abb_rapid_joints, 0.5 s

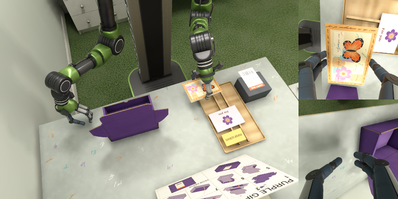R joints 47 3 110 1 -89 -125, 428 -481 71, 38 39 -84, 1 91 42, 28, tips 0 -24 145, 12 21 146, -12 22 147. L joints -26 0 123 -18 -86 -156, 463 73 116, 0 1 -100, 100 5 0, 98, tips 0 58 145, 12 -57 147, -12 -57 147. Torso joints 602. Base. Camera 902 -245 974, -47 7 -88, 30 95 -8
T_ROB_R: MoveAbsJ [47.0,2.7,110.2,0.9,-89.2,-124.6], vmax, fine, tool0;
T_ROB_R: g_MoveTo 28.1;
T_ROB_R: Set_thumb [0.0,-23.6,145.2];
T_ROB_R: Set_index [11.5,21.5,146.2];
T_ROB_R: Set_middle [-11.5,21.8,146.7];
T_ROB_L: MoveAbsJ [-26.1,-0.3,122.7,-18.5,-86.1,-156.0], vmax, fine, tool0;
T_ROB_L: g_MoveTo 97.5;
T_ROB_L: Set_thumb [0.0,57.7,145.5];
T_ROB_L: Set_index [11.5,-56.9,146.7];
T_ROB_L: Set_middle [-11.5,-57.0,147.0];
Set_torso [601.6];
Set_base [0.0,0.0,0.0];

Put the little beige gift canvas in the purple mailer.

T_ROB_R: g_MoveTo 28.2;
T_ROB_R: Set_thumb [0.0,-23.1,145.2];
T_ROB_R: Set_index [11.5,21.8,146.3];
T_ROB_R: Set_middle [-11.5,21.6,146.8];
T_ROB_L: MoveAbsJ [-45.3,10.7,112.7,-27.3,-92.9,-143.2], vmax, fine, tool0;
T_ROB_L: g_MoveTo 82.5;
T_ROB_L: Set_thumb [0.0,48.5,146.5];
T_ROB_L: Set_index [11.5,-48.1,147.6];
T_ROB_L: Set_middle [-11.5,-49.3,147.8];
Set_base [-0.1,0.1,0.0];
